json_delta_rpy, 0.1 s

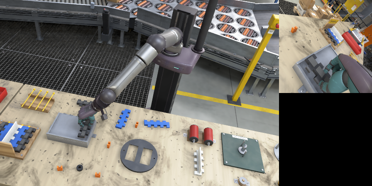R 731 -194 85, -5 -3 -100, 61 -80 0, 11, tips 15 29 124, 16 64 125, 6 45 63, -10 43 56, -22 41 51. Base. Camera 1429 336 1163, -68 -25 -68, -44 89 11

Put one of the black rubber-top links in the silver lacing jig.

{"arm": {"position": {"x": 0.5, "y": -1.2, "z": -0.8}, "rotation": {"roll": -0.4, "pitch": -0.4, "yaw": -0.3}, "grip": 0.00}}
